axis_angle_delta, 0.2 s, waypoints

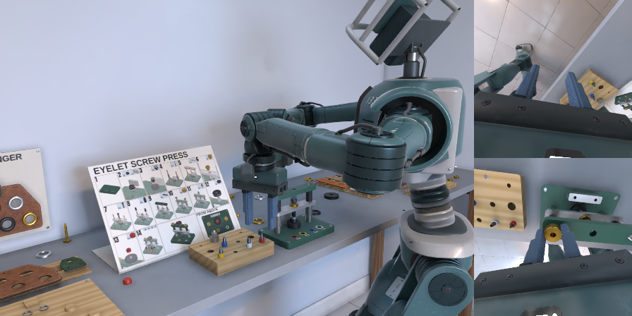R 382 -28 162, 0 0 -100, -27 -96 0, 27. L 347 332 196, 0 -1 -100, 96 -27 0, 45. Base. Camera 134 1192 540, 28 -93 -22, -96 -29 -3

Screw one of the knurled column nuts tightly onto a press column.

right position: -0.1 0.0 -0.1; rotation: 0.00 0.00 -1.00 26.0; gripper: 0.0
left position: 0.0 0.0 0.0
base: 0.0 0.0 0.0
